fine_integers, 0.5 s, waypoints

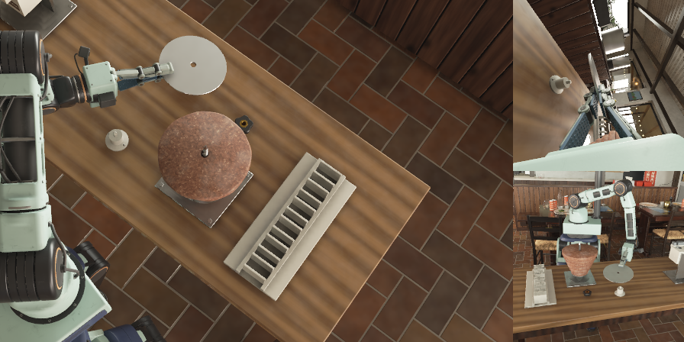R 512 268 134, 93 -35 -12, 12 -3 99, 5. Base. Camera 116 -355 1563, 27 20 -94, 77 -64 8
51236,26848,13371,14473,10217,8897,451,0,0,0

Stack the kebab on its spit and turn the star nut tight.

46241,18140,24071,14355,7637,6987,0,-1,-10,0
